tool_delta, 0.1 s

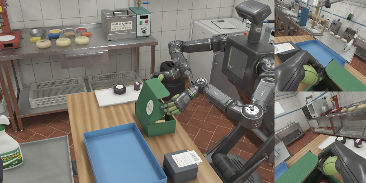R 76 747 1364, -62 53 -58, -70 -3 71, 1, tips 16 42 124, 22 60 126, 4 56 126, -12 54 121, -27 56 109. L 138 751 1159, -83 54 18, 24 4 97, 0, tips 17 -38 124, 21 -55 127, 5 -52 124, -13 -55 121, -27 -49 109. Base. Camera 1786, 0 50 87, 100 -1 0

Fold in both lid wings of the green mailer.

R473485502503502496499t500515494i499487496m500494497r500499500l500500500 L471516503497501502499t499483493i499512496m500501500r500500500l500500500 B500500500
